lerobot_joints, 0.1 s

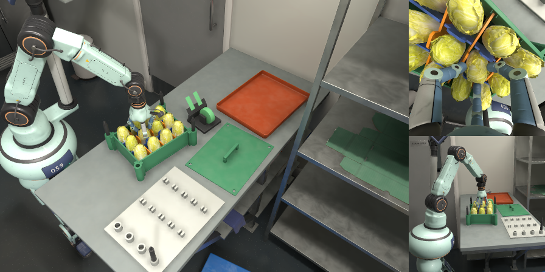R joints -42 20 111 -7 44 141, 326 302 128, 0 0 -100, -7 -100 0, 45, tips 0 -30 147, 25 15 147, -27 16 147. Torso joints 281. Base. Camera 1125 -289 1152, -42 53 -74, 78 62 1
{"j1.pos": -42.2, "j2.pos": 19.5, "j3.pos": 110.6, "j4.pos": -7.4, "j5.pos": 44.4, "j6.pos": 141.2, "grip.pos": 32, "thumb_x.pos": 0.0, "thumb_y.pos": -30.3, "thumb_z.pos": 147.0, "index_x.pos": 25.3, "index_y.pos": 14.7, "index_z.pos": 146.7, "middle_x.pos": -27.2, "middle_y.pos": 16.2, "middle_z.pos": 146.7, "t1.pos": 281.5, "forward.pos": 0.0, "left.pos": 0.0, "turn_left.pos": 0.0}

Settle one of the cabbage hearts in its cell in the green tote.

{"j1.pos": -42.2, "j2.pos": 19.5, "j3.pos": 110.7, "j4.pos": -7.4, "j5.pos": 44.4, "j6.pos": 141.2, "grip.pos": 36, "thumb_x.pos": 0.0, "thumb_y.pos": -33.2, "thumb_z.pos": 146.9, "index_x.pos": 27.8, "index_y.pos": 16.3, "index_z.pos": 146.7, "middle_x.pos": -29.6, "middle_y.pos": 17.7, "middle_z.pos": 146.6, "t1.pos": 281.5, "forward.pos": 0.0, "left.pos": 0.1, "turn_left.pos": 0.0}
